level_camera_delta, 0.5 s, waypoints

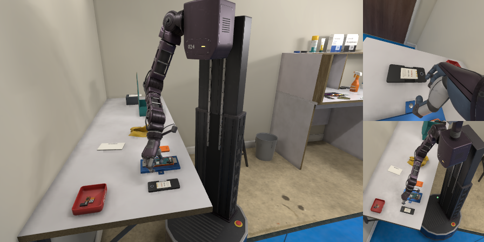R -99 453 688, 19 98 -3, -39 5 -92, 28, tips 13 11 91, 13 67 92, 5 36 62, -8 34 55, -18 32 50. Base. Camera 1257, 0 34 94, 100 1 0

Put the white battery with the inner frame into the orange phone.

R518508446495433502501t500500500i500500500m500500500r500500500l501500499 B500500500
